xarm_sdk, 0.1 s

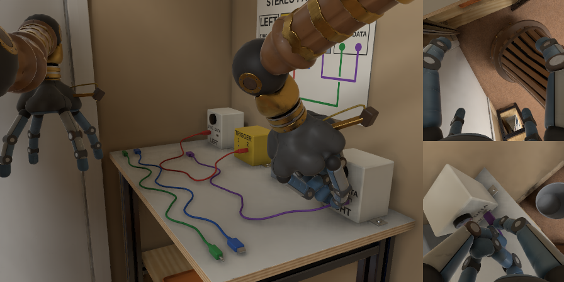R 585 -285 854, 54 -18 -82, -78 26 -57, 0, tips 0 19 149, 10 3 178, 0 -24 109, -11 3 179. L 313 247 862, -7 -15 -99, 11 -98 14, 195, tips 0 110 179, 110 0 179, 0 -110 179, -110 0 179. Base. Camera 1 -575 1127, 68 69 -26, 71 -70 0
right.set_servo_cartesian([585.5, -285.5, 854.2, -145.4, 0.1, -108.3])
right.set_gripper_position(0)
right.move_thumb(0.0, 18.6, 148.9)
right.move_index(10.0, 3.1, 178.4)
right.move_middle(0.0, -24.4, 109.4)
right.move_ring(-10.9, 3.1, 178.6)
left.set_servo_cartesian([312.8, 247.0, 861.5, 171.8, 4.7, 5.9])
left.set_gripper_position(850)
left.move_thumb(0.0, 109.8, 178.8)
left.move_index(109.9, 0.0, 178.8)
left.move_middle(0.0, -109.9, 178.8)
left.move_ring(-109.9, 0.0, 178.8)
base.move(0.0, 0.0, 0.0)

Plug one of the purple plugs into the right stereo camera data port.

right.set_servo_cartesian([590.3, -287.5, 854.3, -145.1, 0.1, -108.3])
right.move_thumb(0.0, 22.7, 143.4)
right.move_index(-2.9, 0.8, 170.5)
right.move_middle(0.0, -26.3, 113.5)
right.move_ring(1.6, -0.1, 171.1)
left.set_servo_cartesian([313.2, 247.3, 861.2, 171.8, 4.8, 5.9])
base.move(0.2, 0.0, 0.0)
